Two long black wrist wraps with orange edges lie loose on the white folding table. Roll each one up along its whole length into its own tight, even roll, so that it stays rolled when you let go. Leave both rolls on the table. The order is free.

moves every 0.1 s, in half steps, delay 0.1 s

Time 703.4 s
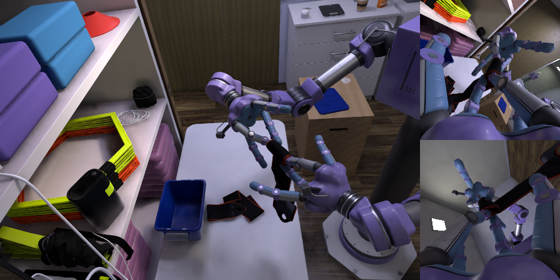C544 R525644400553522418581516557000t500489682i615500677m500509683r373500672 L531647382446514583487401508000t500505682i615500677m504486683r377500675

hold
hold
hold
hold
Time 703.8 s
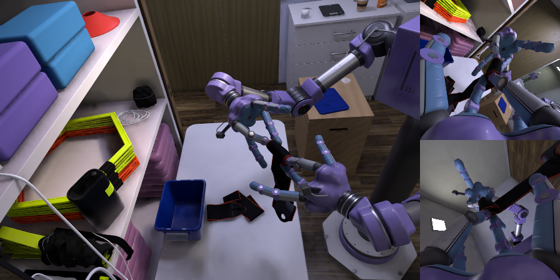C544 R525644400553522418581516557000t500489682i615500677m500509683r373500672 L531647382446514583487401508000t500505682i615500677m504486683r377500675

hold
hold
hold
hold
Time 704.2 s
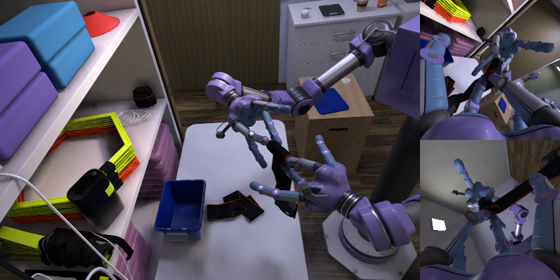C544 R525644400553522418581516557000t500489682i615500677m500509683r373500672 L531647382446514583487401508000t500505682i615500677m504486683r377500675

hold
hold
hold
hold
